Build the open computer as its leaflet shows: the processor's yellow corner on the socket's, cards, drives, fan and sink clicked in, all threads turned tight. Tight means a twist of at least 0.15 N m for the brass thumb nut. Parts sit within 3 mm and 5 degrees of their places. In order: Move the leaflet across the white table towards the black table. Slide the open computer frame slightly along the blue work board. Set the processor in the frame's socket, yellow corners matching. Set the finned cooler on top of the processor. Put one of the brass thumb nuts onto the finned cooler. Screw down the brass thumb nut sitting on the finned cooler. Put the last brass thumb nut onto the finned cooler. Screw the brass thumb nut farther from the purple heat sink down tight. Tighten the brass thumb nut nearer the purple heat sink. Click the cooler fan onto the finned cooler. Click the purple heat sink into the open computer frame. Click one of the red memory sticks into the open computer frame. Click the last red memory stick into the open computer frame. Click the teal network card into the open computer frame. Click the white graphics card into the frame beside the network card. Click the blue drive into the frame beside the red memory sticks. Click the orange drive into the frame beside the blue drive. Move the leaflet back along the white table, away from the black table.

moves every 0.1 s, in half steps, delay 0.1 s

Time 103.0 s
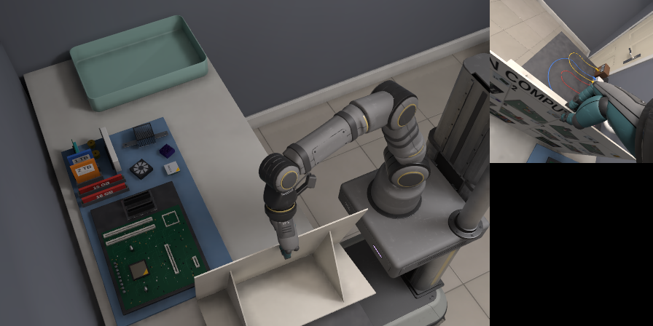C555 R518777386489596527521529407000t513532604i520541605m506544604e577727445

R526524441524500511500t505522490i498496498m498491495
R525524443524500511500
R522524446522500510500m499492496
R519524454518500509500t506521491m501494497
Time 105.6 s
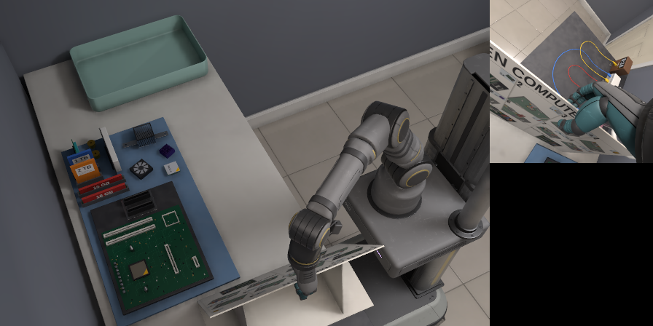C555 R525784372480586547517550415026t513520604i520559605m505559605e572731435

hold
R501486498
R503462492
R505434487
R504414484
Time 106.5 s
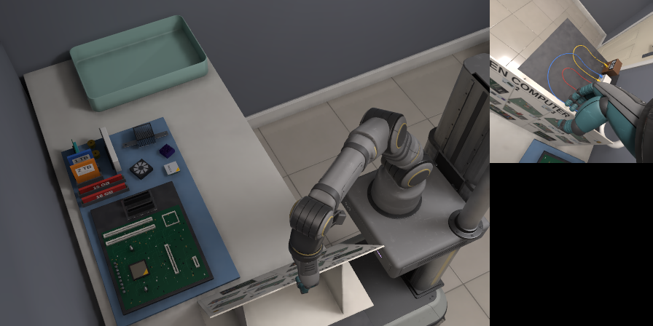C555 R523768370482587546514549414026t513520604i520559605m505559605e569733432

R372540579478560496500
R368566584475562497500
R367576586475564499500
R369578587476562502500
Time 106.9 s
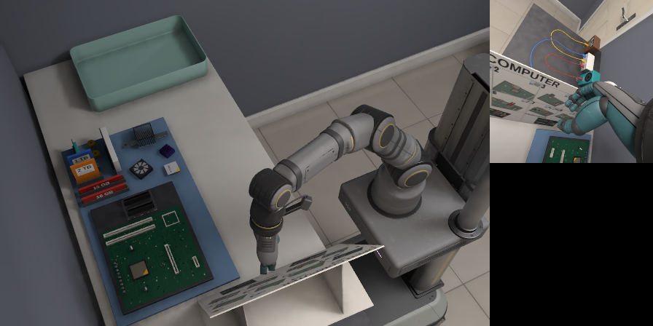C555 R502772383500593537483537408026t513520604i520559605m505559605e562735438

R369578587476564506500
R369578585478562509500
R371578585477564511500
R371578585479562511500
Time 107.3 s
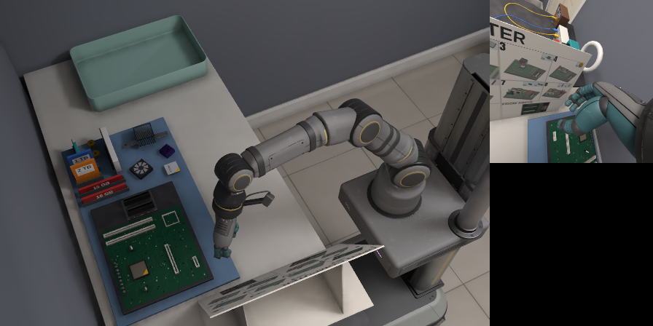C555 R481785396509597523451524416026t513520604i520559605m505559605e556739444

R371578585480564514500
R372580583482562515500
R380584580483560517500
R391592573486554516500
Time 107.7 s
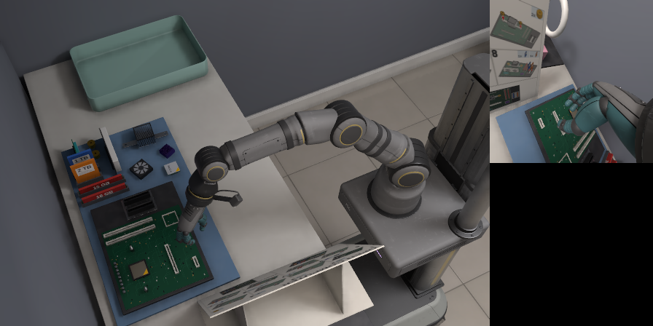C555 R461798409508599508423511437026t513520604i520559605m505559605e549746447

R408604560488546515500
R431614545491536512500
R454616528495524509500
R476610515
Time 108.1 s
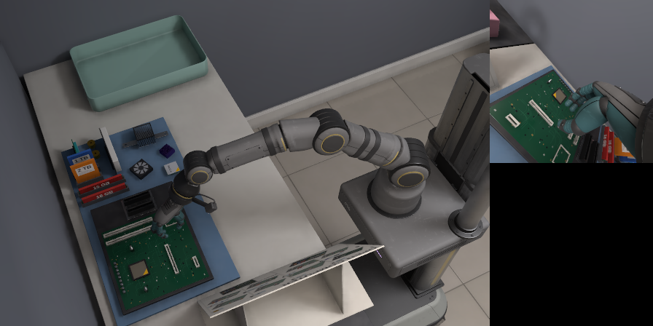C555 R447812418503600501410503456026t513520604i520559605m505559605e544753448

R490592505499506504500
R497568501
R498542499
hold
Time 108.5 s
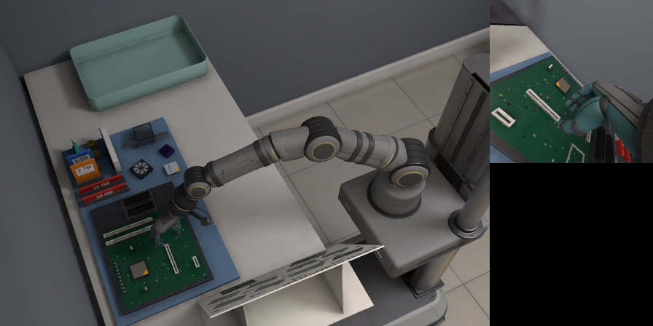C555 R444828419500600500408500461026t513520604i520559605m505559605e540759448

hold
hold
hold
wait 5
R498518499
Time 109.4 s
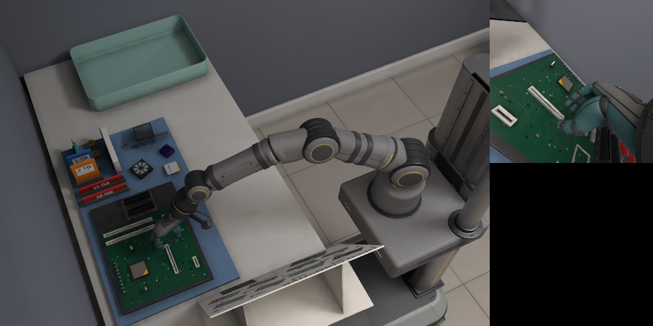C555 R443831419500600500408500461026t513520604i520559605m505559605e539760448

R496534501
R496544501
R497538501
R507526505
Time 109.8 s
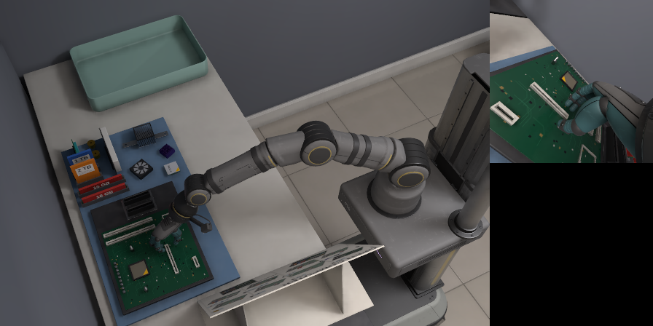C555 R443836419500600500408500461026t513520604i520559605m505559605e538763448

R519516507
R526508511
R529508513
R533508514t500499500i500499500
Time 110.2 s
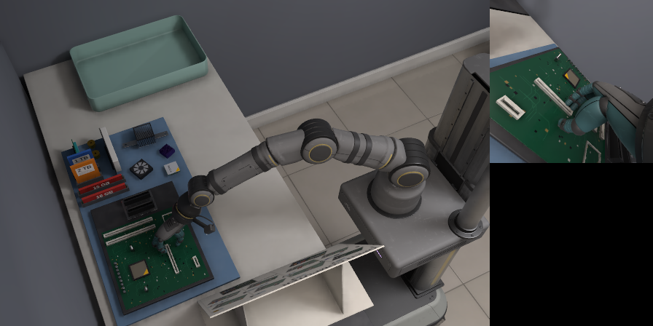C555 R445838420499600499408499462027t513522604i520561605m505562606e539762449

R537510515t501507499i499494499m500493498
R539510516t502517495i499486497m499486496
R541510517t503529489i498477495m499477493
R543510518502498494500t505535479i497469491m499469488
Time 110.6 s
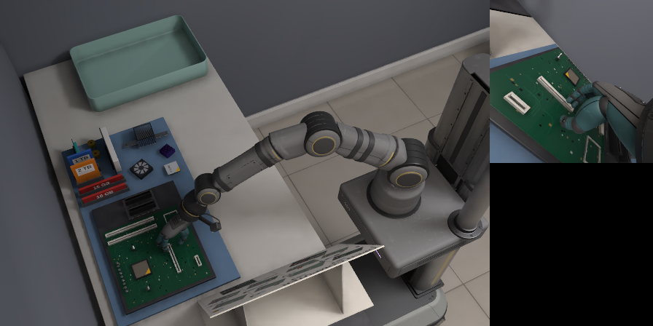C555 R448837422497600499408497462016t514537600i521565605m505567606e542756451

R542514519t503522486i497473492m499472489
R537516515t497472510i499495499m499492499
Ri499504502
Ri499506502
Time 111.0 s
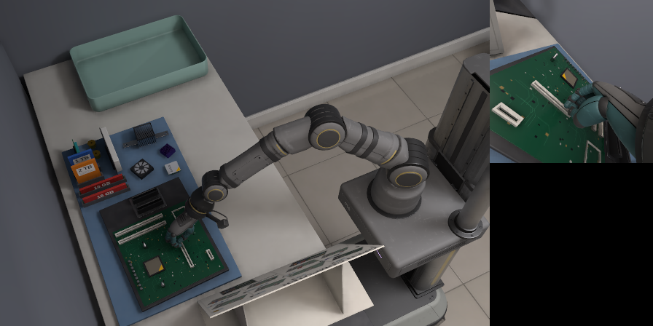C555 R453837423498600499408498461001t514542598i520555604m505557604e543754453

Ri499504502m500500501
Rt500495501
Ri500504501m500498500
Ri500504501
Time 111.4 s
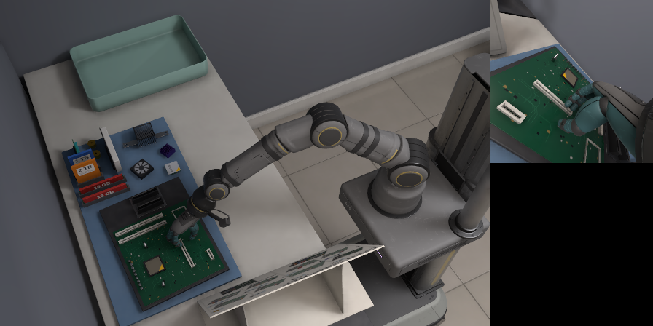C555 R454837424498600499408498461026t513521604i520557605m505560605e544753453

Rm500497500
hold
Ri500505501m501496500
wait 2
R502490501t500494500i500512501m501502500
R502468501t500489500i500520500m501509500
R502454501t500486500i500525499m501514499
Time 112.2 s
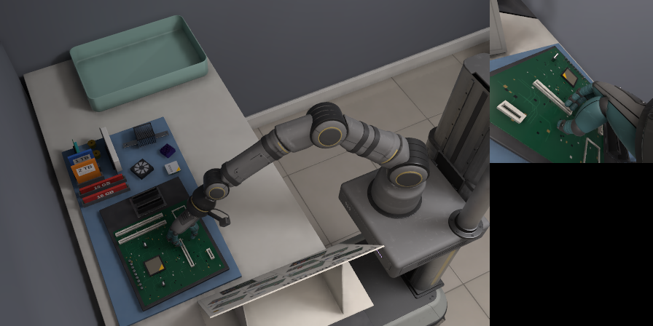C555 R454837424499600499408499461032t513517604i520562606m506562606e544753453

R500450500t500490500i500510499m500511499
R502466501i500499500m499505500
Ri500494500
hold
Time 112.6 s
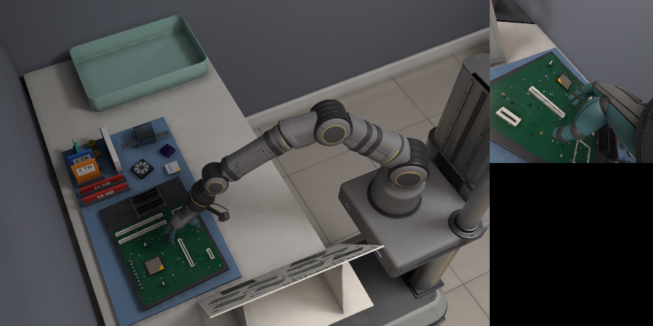C555 R454830424500600500408500461056t513506604i520576605m506573605e546750453

Ri500498500
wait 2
B501497500
B503487500
B506472501
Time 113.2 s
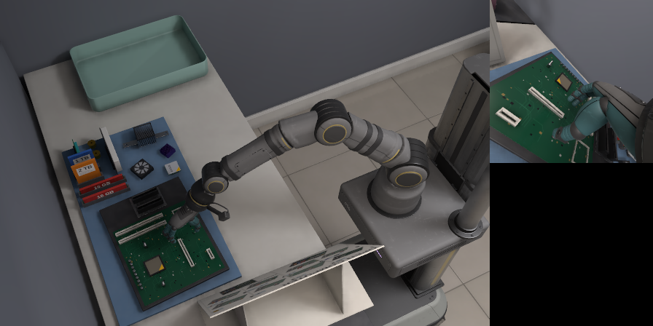C555 R454829424500600500408500461055t513505604i520573605m505573605e545749454

B508457502
B510446502
B512439502
B513437501
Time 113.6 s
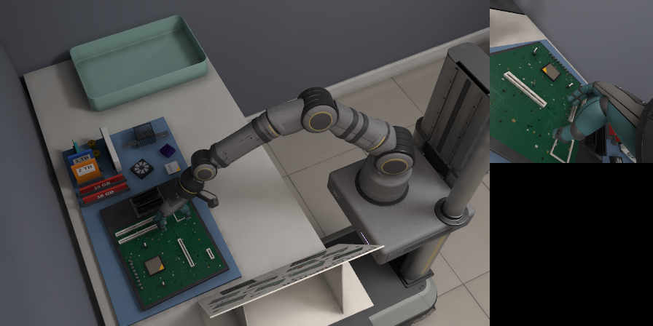C555 R445829436500600500408500461055t513505604i520573605m505573605e537749465

B513439502
B511446502
B509455502
R501498498 B506468500
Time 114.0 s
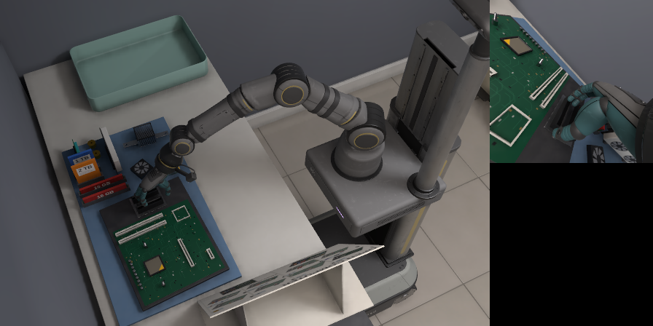C555 R431830456500600500408500460055t513505604i520573605m505573605e523749485

B503483500
hold
hold
hold
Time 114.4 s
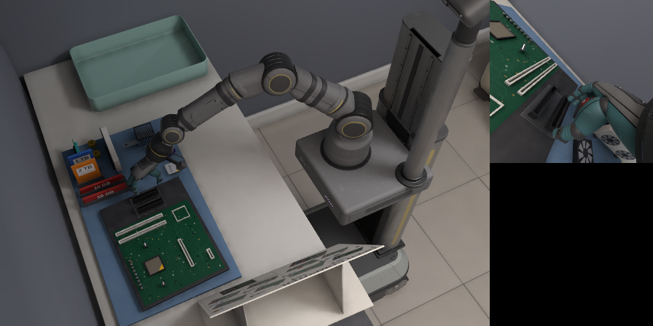C555 R425830463500600500408500460055t513505604i520573605m505573605e517749492

hold
R512486524
R527476548
R549482587500498500500
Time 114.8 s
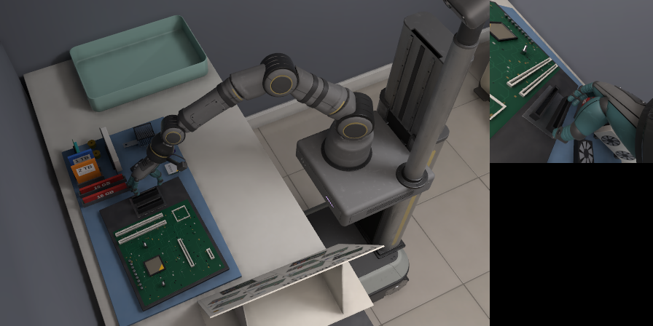C555 R426829463500600500408500460055t513505604i520573605m505573605e518749492

R563502611
R564524614
R557536598
R539540568
